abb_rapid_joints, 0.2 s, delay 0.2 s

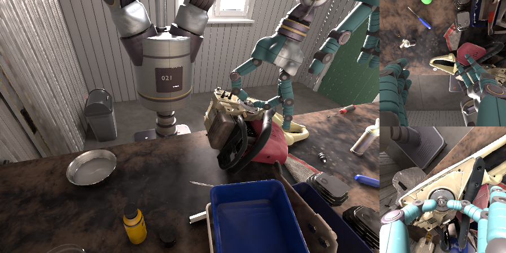R joints -42 63 -6 77 -22 67 4, 616 203 190, -6 -26 -96, 66 71 -24, 27, tips 0 -31 208, 37 145 222, 0 24 211, -37 141 223. L joints 1 30 -15 80 -13 67 81, 727 424 364, 0 0 -100, 0 -100 0, 202, tips 0 119 232, 37 -117 234, 0 -117 234, -37 -117 234. Torso joints 225. Camera 1110 -194 533, -75 26 -61, 30 95 4
T_ROB_R: MoveAbsJ [-41.7,63.0,-5.7,76.9,-21.6,67.3,3.7], vmax, fine, tool0;
T_ROB_R: g_MoveTo 26.6;
T_ROB_R: Set_thumb [0.0,-30.7,207.8];
T_ROB_R: Set_index [36.8,145.5,222.0];
T_ROB_R: Set_middle [0.0,24.2,210.8];
T_ROB_R: Set_ring [-36.8,141.0,223.1];
T_ROB_L: MoveAbsJ [0.8,30.0,-15.0,79.8,-13.2,66.6,81.2], vmax, fine, tool0;
T_ROB_L: g_MoveTo 201.7;
T_ROB_L: Set_thumb [0.0,119.1,231.6];
T_ROB_L: Set_index [36.8,-116.9,234.5];
T_ROB_L: Set_middle [0.0,-116.9,234.5];
T_ROB_L: Set_ring [-36.8,-116.9,234.5];
Set_torso [225.4];

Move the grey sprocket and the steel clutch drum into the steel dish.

T_ROB_R: MoveAbsJ [-42.2,62.2,-5.5,75.8,-21.3,69.3,3.4], vmax, fine, tool0;
T_ROB_R: g_MoveTo 11.9;
T_ROB_R: Set_thumb [0.0,-27.8,206.6];
T_ROB_R: Set_index [36.9,139.6,225.2];
T_ROB_R: Set_middle [0.0,20.3,208.1];
T_ROB_R: Set_ring [-36.9,131.3,228.7];
T_ROB_L: Set_thumb [0.0,119.6,231.7];
